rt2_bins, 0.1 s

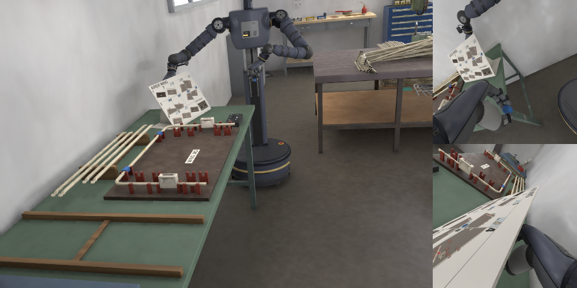R 542 -540 953, 0 0 -100, 96 -27 0, 11, tips 15 32 124, 24 58 125, 7 59 125, -10 43 56, -22 42 51. L 390 3 952, 0 0 -100, -12 99 0, 12, tips 15 -32 124, 23 -59 125, 6 -58 125, -10 -42 57, -22 -41 51. Base. Camera 3024 -20 1562, -92 -10 -37, -7 99 -11

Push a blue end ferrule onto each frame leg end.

0 128 128 128 128 128 128 255 128 128 128 128 128 128 128 128 128 128 128 128 128 128 128 128 128 128 128 128 128 255 128 128 128 128 128 128 128 128 128 128 128 128 128 128 128 129 128 129
